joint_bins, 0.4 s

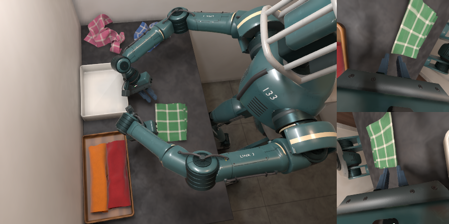R joints 67 33 -77 70 109 -97 -46, 444 -148 61, -52 37 -77, 82 -3 -57, 22. L joints 93 6 -119 62 -52 80 -43, 465 27 67, -40 -6 -91, -92 -1 40, 22. Torso joints 327. Camera 511 372 1063, -12 -40 -91, -99 15 6

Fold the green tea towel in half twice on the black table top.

131 140 126 162 110 142 143 50 144 141 124 161 121 106 142 57 128
